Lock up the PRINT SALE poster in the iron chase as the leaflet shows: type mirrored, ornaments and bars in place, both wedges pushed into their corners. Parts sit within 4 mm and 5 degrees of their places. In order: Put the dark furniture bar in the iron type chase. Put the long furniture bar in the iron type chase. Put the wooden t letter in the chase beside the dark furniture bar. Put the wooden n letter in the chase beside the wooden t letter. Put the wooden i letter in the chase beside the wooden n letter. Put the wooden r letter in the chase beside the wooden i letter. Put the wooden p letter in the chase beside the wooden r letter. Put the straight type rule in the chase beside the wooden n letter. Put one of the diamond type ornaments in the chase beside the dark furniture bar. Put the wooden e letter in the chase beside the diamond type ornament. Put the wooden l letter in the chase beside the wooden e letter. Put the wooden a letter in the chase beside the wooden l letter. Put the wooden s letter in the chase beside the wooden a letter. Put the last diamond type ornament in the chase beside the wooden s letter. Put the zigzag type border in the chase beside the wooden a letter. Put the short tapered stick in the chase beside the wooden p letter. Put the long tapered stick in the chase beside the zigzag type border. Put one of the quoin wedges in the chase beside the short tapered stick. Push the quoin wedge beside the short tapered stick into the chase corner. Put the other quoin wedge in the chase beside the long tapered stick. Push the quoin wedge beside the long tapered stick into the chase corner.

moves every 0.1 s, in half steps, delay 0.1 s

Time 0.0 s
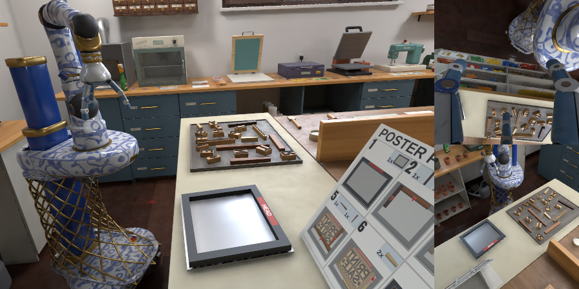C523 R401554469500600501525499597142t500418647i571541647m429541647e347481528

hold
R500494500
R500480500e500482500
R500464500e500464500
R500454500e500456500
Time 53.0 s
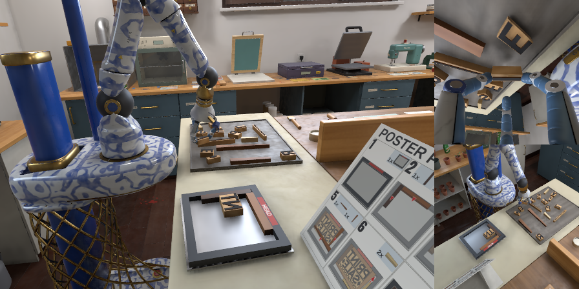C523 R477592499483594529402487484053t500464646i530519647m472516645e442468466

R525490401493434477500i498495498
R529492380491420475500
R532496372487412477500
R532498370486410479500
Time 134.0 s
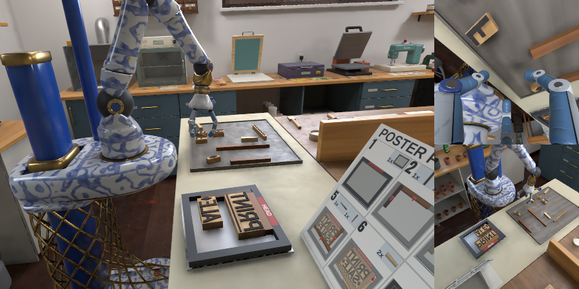C523 R474589507488597478549487414069t500457647i537521647m463521647e445471477

R486498624502520500500
R487500614500520500500
R488504594500516502500
R492510573502512502500
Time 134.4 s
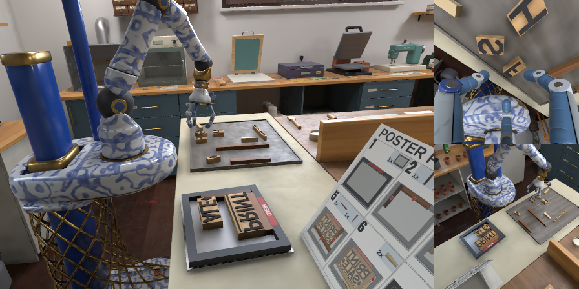C523 R471589530484596479537486408069t500457647i537521647m463521647e451477488

R495514547502508500500
R497516527502504500500
R499510512
hold
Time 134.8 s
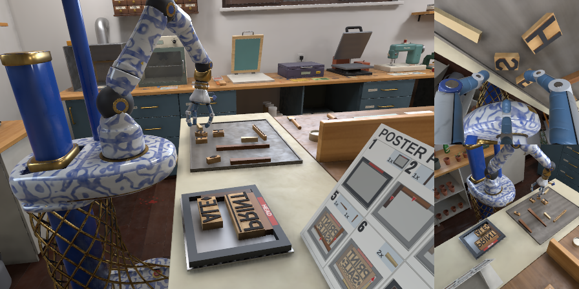C523 R470592537483597480534487407069t500457647i537521647m463521647e454480493

hold
hold
R500508498
R500516498
R500526500
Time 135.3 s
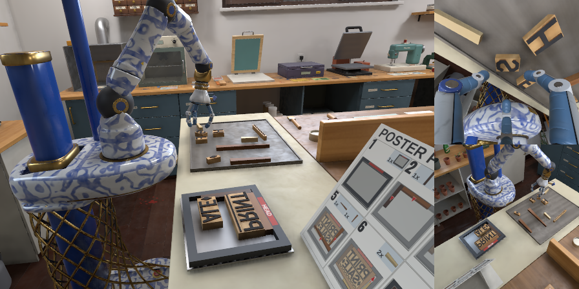C523 R470593537483597481534487407069t500457647i537521647m463521647e454480493

R500530500
R500530498
R500526498t500503500i497498500m503499500
R500520500t500508500i493495500m508496500
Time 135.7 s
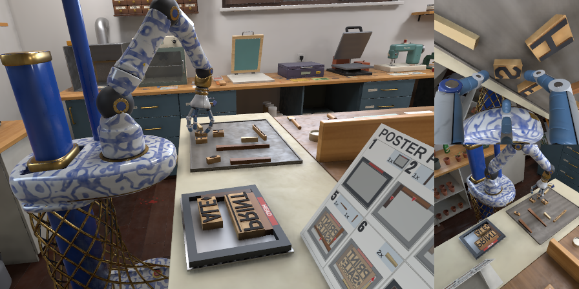C523 R470599537483597480534487407069t500458647i537521647m463521647e456483496

R502512500t500512500i489494500m511494500e512508501
Rt500512500i490494500m510494500
Rt500502499i496497499m503498499
hold
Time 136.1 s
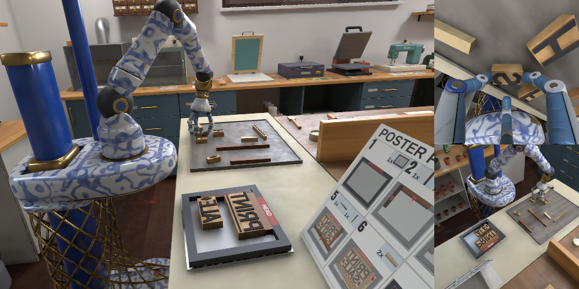C523 R471601537483597481534487407051t500466648i530520648m474515647e458484496

Ri498495498
hold
Ri499496499
hold
